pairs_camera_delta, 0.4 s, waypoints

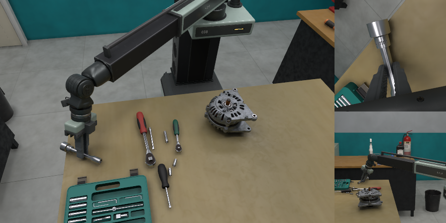R -306 149 845, -13 89 44, 34 -37 86, 14. Camera 1506, 1 -66 -75

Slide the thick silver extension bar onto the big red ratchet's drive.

position x=+1 y=-23 z=-29 rotation rx=-0.4 ry=-1.4 rz=+1.7 grip=-14
